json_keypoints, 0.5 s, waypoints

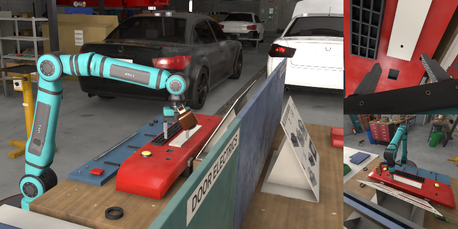R 723 163 113, 0 0 -100, 84 55 0, 80. Camera 1330 -1112 619, -43 86 -28, 89 45 2
{"arm": {"points": [723.6, 162.5, 232.9, 681.3, 135.4, 112.9, 765.2, 190.4, 112.9]}}

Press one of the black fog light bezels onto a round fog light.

{"arm": {"points": [845.6, -16.9, 232.6, 824.4, -62.0, 112.5, 866.8, 28.9, 112.8]}}
